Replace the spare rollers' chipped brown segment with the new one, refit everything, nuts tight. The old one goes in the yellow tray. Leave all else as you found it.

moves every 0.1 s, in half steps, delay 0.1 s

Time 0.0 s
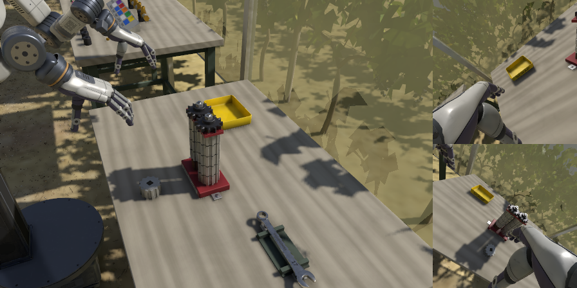C537 R436609416500600500591500540096t515488623i521606624m504606625r487607622l472604602e346581365 L436619508500600500408500460096t515512623i521394624m504394625r487393622l472396602e359605551

hold
R500506500 L500506500
R500520500e500518500 L500520500e500518500
R500538500e500536500 L500538500e500536500
R500550500e500548500 L500550500e498548500
R500550500e498548502 L500550500e498548500
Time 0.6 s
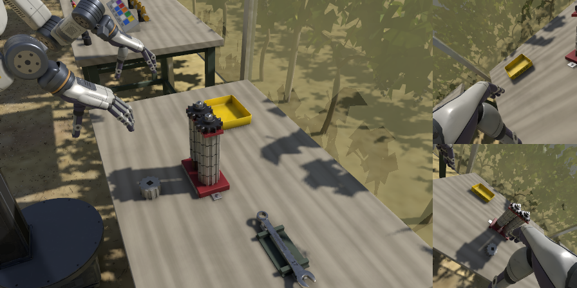C537 R436615417500600500591500540096t515488623i521606624m504606625r487607622l472604602e345585366 L436624508500600500409500460096t515512623i521394624m504394625r487393622l472396602e359608552

R500544500e500546500 L500544500e500546500
R500528500e504536498 L500528500e504536500
hold
hold
hold
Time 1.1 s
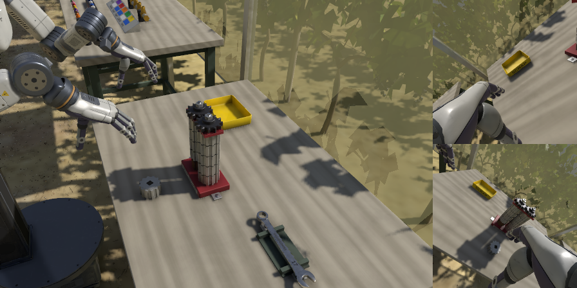C537 R436622416500600500591500540096t515488623i521606624m504606625r487607622l472604602e346594365 L436631508500600500409500460096t515512623i521394624m504394625r487393622l472396602e359618552

hold
hold
hold
B500494500
B500482500
B500467500
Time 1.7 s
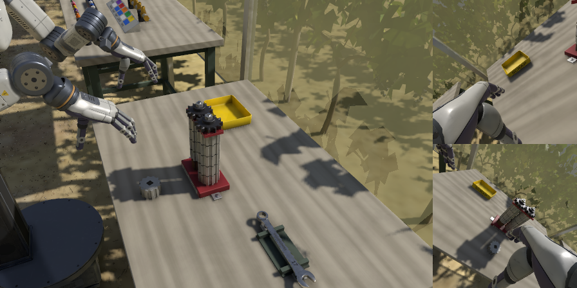C537 R437621415500600499591500540096t515488623i521606624m504606625r487607622l472604602e347594363 L437631506500600500409500460096t515512623i521394624m504394625r487393622l472396602e361617549

B500455500
B500445500
B500440499
B500439499
B500441500
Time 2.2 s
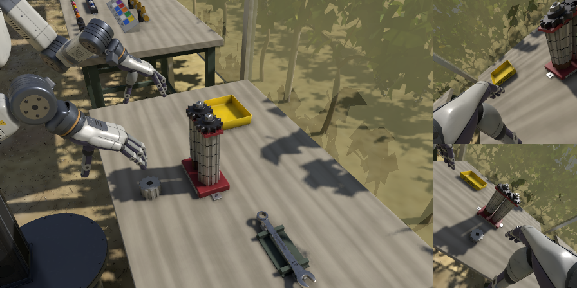C537 R449622387500600500592500540096t515488623i521606624m504606625r487607622l472604602e358594336 L449631479500600500408500460096t515512623i521394624m504394625r487393622l472396602e372617522

B500446500
B500455500
B500466500
B500480500
hold
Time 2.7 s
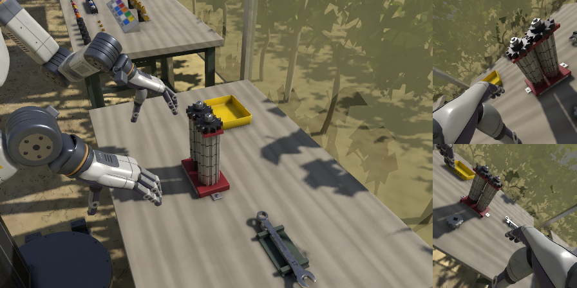C537 R458622366500600500592500540096t515488623i521606624m504606625r487607622l472604602e367594316 L459631458500600500408500460096t515512623i521394624m504394625r487393622l472396602e381617502

hold
hold
hold
hold
hold
